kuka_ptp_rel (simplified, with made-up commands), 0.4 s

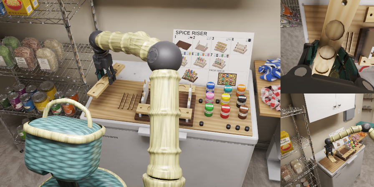R joints 132 3 46 78 -36 -70 70, 802 99 158, 0 0 -100, -39 -92 0, 57. Torso joints 496. Camera -277 -271 1077, 72 14 -68, 11 -99 -8

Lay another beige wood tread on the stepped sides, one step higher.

PTP_REL {A1 5.82, A2 4.61, A3 -4.42, A4 6.37, A5 2.18, A6 1.57, A7 12.84}
GRIP(49.6)
